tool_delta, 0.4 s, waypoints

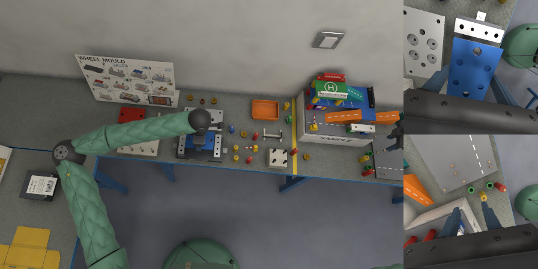R 792 1075 365, 0 100 0, -27 0 -96, 44. L -9 1119 397, 0 100 0, -10 0 -99, 84. Base. Camera 1248, 0 94 35, 100 0 0

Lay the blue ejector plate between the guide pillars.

R500500500 L500501511500500500490 B500500500
